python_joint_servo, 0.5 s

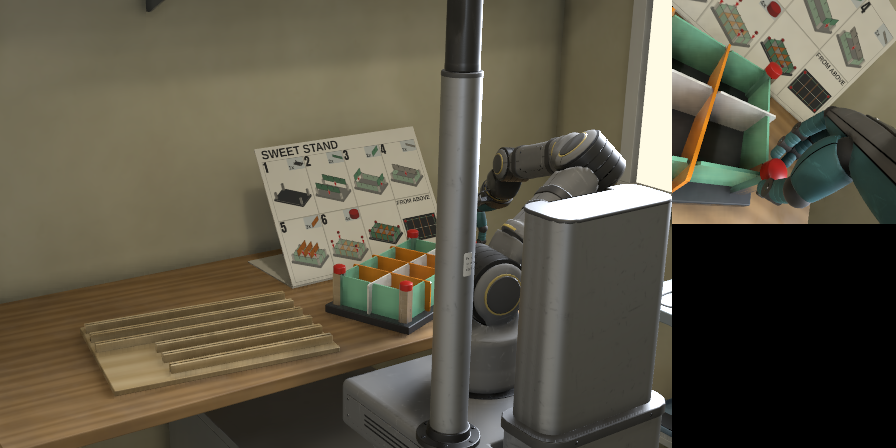R joints -82 -50 -108 97 -43 35 -11, 455 -312 947, 0 0 -100, 99 -13 0, 23, tips 13 19 105, 18 54 105, 4 56 106. Torso joints 530. Base. Camera -1020 942 1597, 81 -50 -30, -53 -85 0
arm.servo_j([-1.428, -0.876, -1.883, 1.692, -0.757, 0.617, -0.195])
arm.gripper.move(0.023)
arm.move_thumb(0.013, 0.019, 0.105)
arm.move_index(0.018, 0.054, 0.105)
arm.move_middle(0.004, 0.056, 0.106)
torso.move(0.530)
base.move(0.000, 0.000, 0.000)

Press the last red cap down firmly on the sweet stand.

arm.servo_j([-1.330, -0.792, -1.731, 1.669, -0.667, 0.754, -0.217])
arm.gripper.move(0.062)
arm.move_thumb(0.013, 0.002, 0.105)
arm.move_index(0.018, 0.076, 0.105)
arm.move_middle(0.004, 0.077, 0.105)
